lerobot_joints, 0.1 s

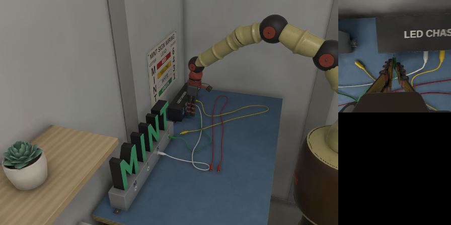R joints 27 39 22 66 2 46 -16, 695 -331 53, 10 -2 -99, -21 -98 0, 10. Torso joints 259. Base. Camera 571 1056 909, 15 -84 -52, -99 -15 -4
{"j1.pos": 27.0, "j2.pos": 39.1, "j3.pos": 22.3, "j4.pos": 66.4, "j5.pos": 1.9, "j6.pos": 46.3, "j7.pos": -16.0, "grip.pos": 8, "t1.pos": 259.0, "forward.pos": 0.0, "left.pos": 0.0, "turn_left.pos": 0.0}

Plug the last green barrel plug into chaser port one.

{"j1.pos": 27.0, "j2.pos": 40.0, "j3.pos": 20.0, "j4.pos": 68.2, "j5.pos": 1.9, "j6.pos": 45.8, "j7.pos": -15.9, "grip.pos": 0, "t1.pos": 259.0, "forward.pos": 0.2, "left.pos": 0.0, "turn_left.pos": 0.0}
